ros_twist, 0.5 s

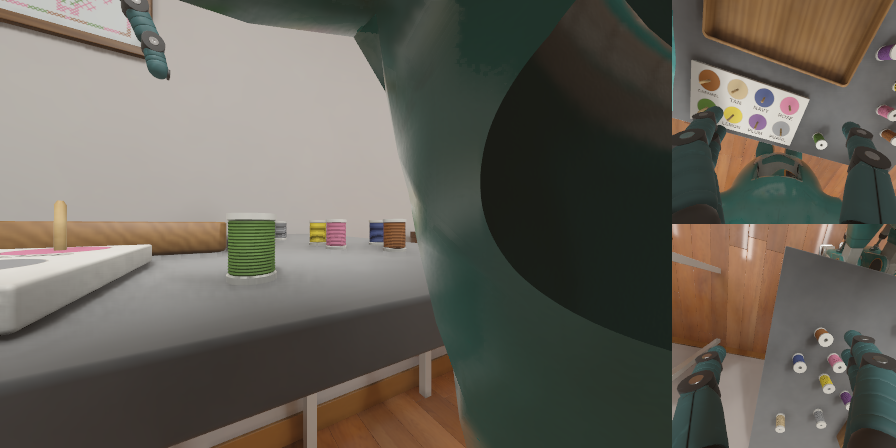R 279 -423 166, 0 0 -100, 0 100 0, 126, tips 0 -75 146, 12 74 147, -12 74 147. L 440 -7 201, 0 0 -100, 0 -100 0, 126, tips 0 75 145, 12 -74 147, -12 -74 147. Base. Head -43 0. Camera 149 -61 37, 74 -68 0, -68 -74 0

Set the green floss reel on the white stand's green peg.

right_twist: {linear: {x: 0.000, y: 0.000, z: 0.000}, angular: {x: 0.00, y: 0.00, z: 0.00}}
right_gripper: {position: 0.126}
right_thumb: {thumb_x: 0.000, thumb_y: 0.000, thumb_z: 0.000}
right_index: {index_x: 0.000, index_y: 0.000, index_z: 0.000}
right_middle: {middle_x: 0.000, middle_y: 0.000, middle_z: 0.000}
left_twist: {linear: {x: 0.000, y: 0.000, z: 0.000}, angular: {x: 0.00, y: 0.00, z: 0.00}}
left_gripper: {position: 0.126}
left_thumb: {thumb_x: 0.000, thumb_y: 0.000, thumb_z: 0.000}
left_index: {index_x: 0.000, index_y: 0.000, index_z: 0.000}
left_middle: {middle_x: 0.000, middle_y: 0.000, middle_z: 0.000}
cmd_vel: {linear: {x: -0.008, y: -0.071}, angular: {z: 0.012}}
head: {pan: 0.00, tilt: 0.00}
